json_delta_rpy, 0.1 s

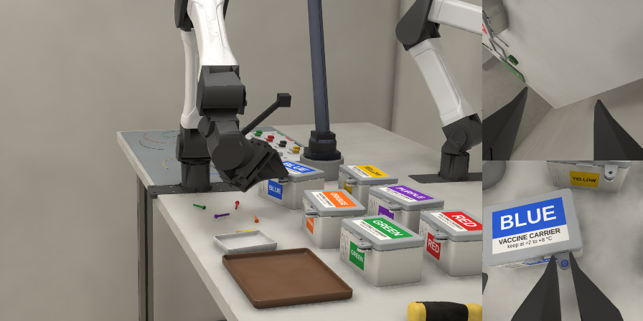R 224 -161 927, -25 62 -74, 93 38 0, 16. L 292 344 989, 73 -25 -63, -15 85 -51, 75. Camera 1541 -546 1283, -95 22 -24, 22 98 2

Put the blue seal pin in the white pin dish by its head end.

{"right": {"grip": 0.16}}
